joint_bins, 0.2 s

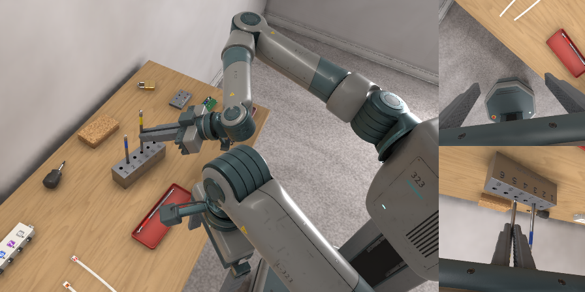R joints 93 72 -99 136 28 -97 -80, 591 -488 983, 68 -53 -51, 61 79 0, 7. L joints 108 1 -86 74 106 -98 75, 596 -102 1067, 0 0 -100, 0 -100 0, 128. Torso joints 620. Camera 780 91 1689, -39 -52 -76, -89 43 16

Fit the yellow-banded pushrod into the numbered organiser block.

126 127 127 127 125 128 129 0 128 128 128 128 128 128 128 255 128
